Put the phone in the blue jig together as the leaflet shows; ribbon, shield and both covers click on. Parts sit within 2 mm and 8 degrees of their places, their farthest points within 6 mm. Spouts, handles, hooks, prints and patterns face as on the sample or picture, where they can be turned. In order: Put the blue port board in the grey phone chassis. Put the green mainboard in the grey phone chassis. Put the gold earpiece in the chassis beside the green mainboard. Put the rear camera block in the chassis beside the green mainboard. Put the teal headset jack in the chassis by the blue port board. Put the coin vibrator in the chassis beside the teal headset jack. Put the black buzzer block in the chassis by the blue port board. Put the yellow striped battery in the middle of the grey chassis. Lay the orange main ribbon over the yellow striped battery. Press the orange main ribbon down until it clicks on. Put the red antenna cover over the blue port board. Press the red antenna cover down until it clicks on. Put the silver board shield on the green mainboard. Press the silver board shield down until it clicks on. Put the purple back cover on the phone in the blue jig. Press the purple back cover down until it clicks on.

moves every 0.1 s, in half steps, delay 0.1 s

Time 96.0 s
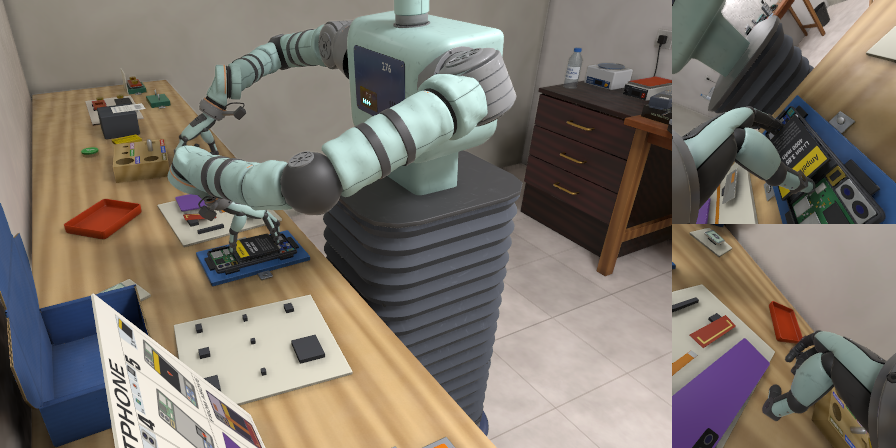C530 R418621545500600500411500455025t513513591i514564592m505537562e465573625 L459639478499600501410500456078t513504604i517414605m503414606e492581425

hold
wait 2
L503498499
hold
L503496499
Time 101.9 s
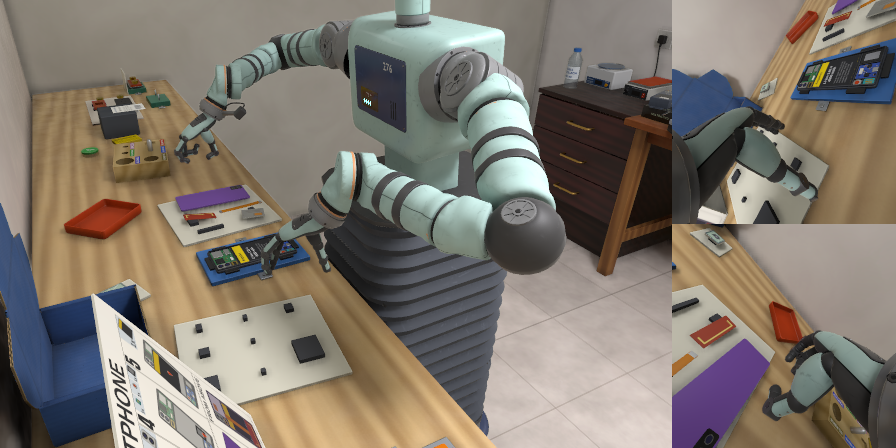C530 R418621545500600500411500455025t513513591i514564592m505537562e465573625 L484628441500600500600500497081t513510603i517413605m503411605e556579384

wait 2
R503500499e503502499 L503500499e505498503
Re506502496 Le508494506
Re509500496 Le509490509
Re512498495 L504500502e510488512
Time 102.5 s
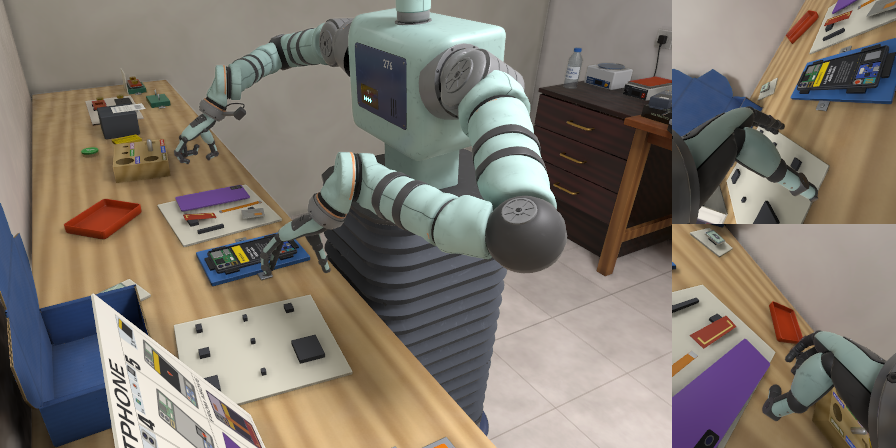C530 R418621545500600500411500455025t513513591i514564592m505537562e465573625 L484628441500600500600500497081t513510603i517413605m503411605e557579385

Re512496495 Le510486512
R502498501e512496495 L502498501e510484512
Re512496495 Le508486511
R502496501e509494496 Le507486508
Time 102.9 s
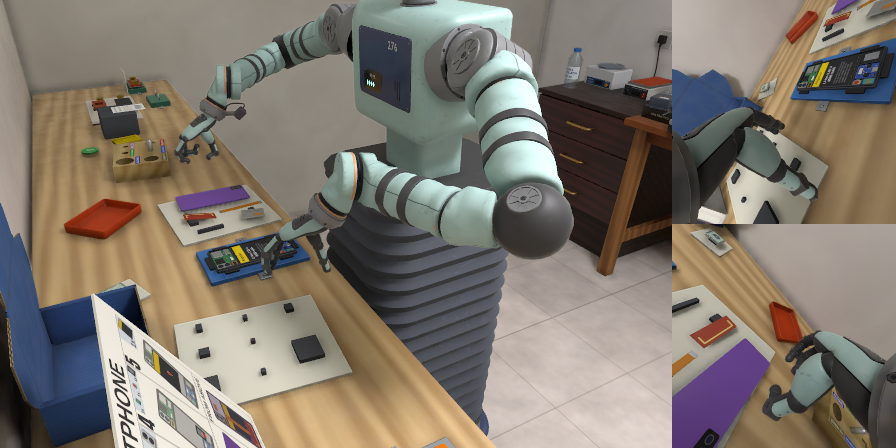C530 R419621545500600500411500455025t513513591i514564592m505537562e468572624 L484628441500600500600500497081t513510603i517413605m503411605e559576387

Re506496496 L503496499
hold
L502498501
hold
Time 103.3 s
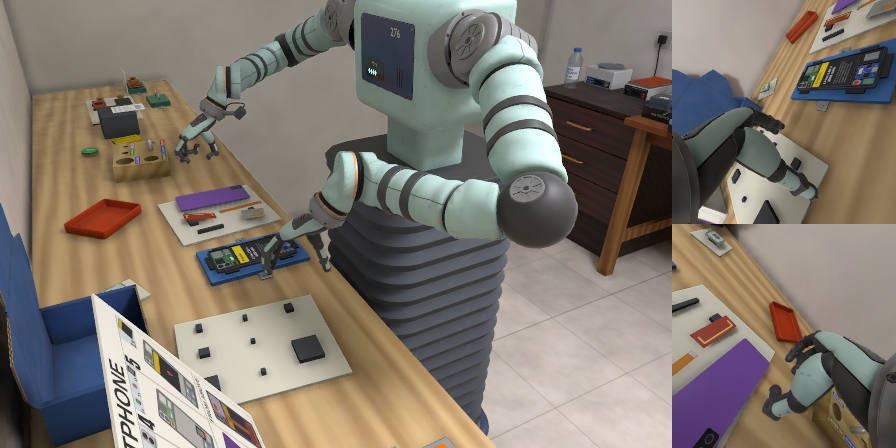C530 R418621545500600500411500455025t513513591i514564592m505537562e469571623 L484628441500600500600500497081t513510603i517413605m503411605e560573389

hold
hold
R504496500i500499500
R520496496500504500500t501506500i500495500
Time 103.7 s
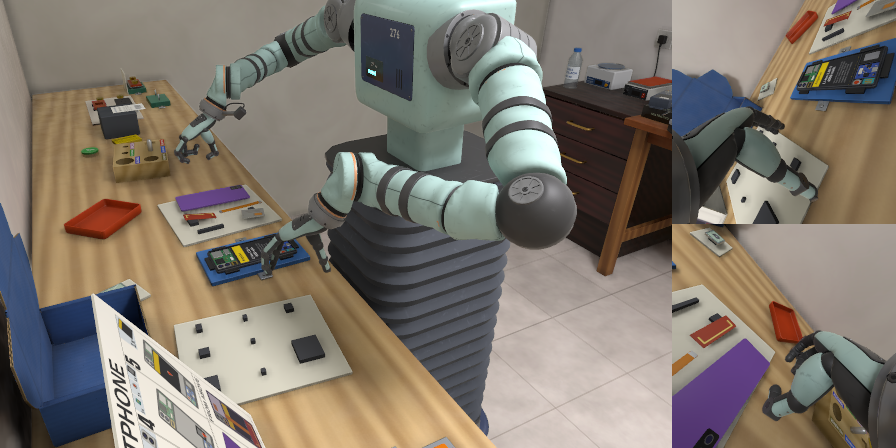C530 R418621545500600500411500455025t513513591i514564592m505537562e469571623 L484628441500600500600500497081t513510603i517413605m503411605e560573389

R542496492500512500500t501510500
R567498487500524500500t501510500i500495500
R584498479500536500500i501495500
R584498479500548500500t500498500i500495500
